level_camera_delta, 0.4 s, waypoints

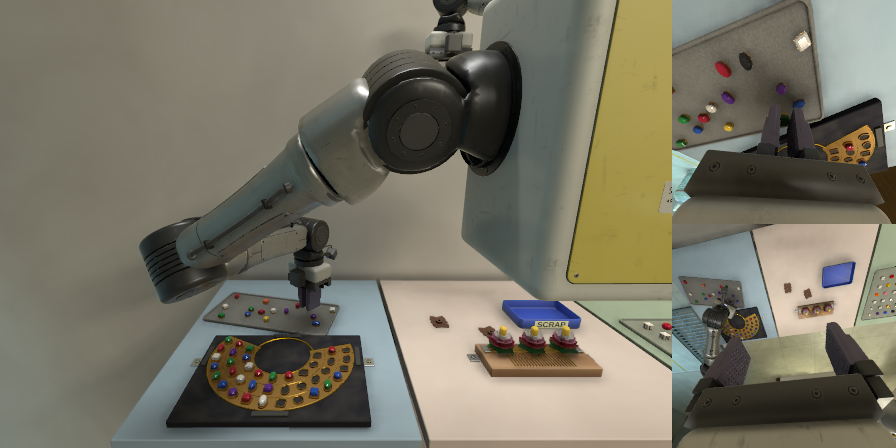R 254 -113 871, 0 100 0, 100 0 2, 94. L -61 397 769, 0 100 1, 74 0 -67, 13. Camera 456, 0 25 97, 100 -1 0

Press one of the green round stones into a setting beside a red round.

L563494404500532500487
